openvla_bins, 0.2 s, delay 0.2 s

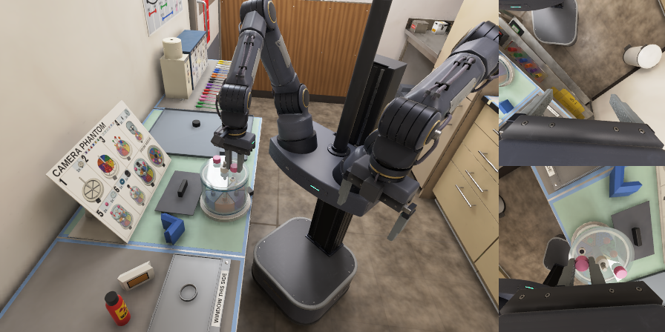R -45 1 873, -4 77 63, -92 -28 28, 25. L 245 104 600, -4 77 63, 64 50 -58, 110. Base. Camera 758, 4 -77 -63

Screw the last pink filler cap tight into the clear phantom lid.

125 138 131 128 128 128 0 128 128 128 128 128 128 255 128 128 128
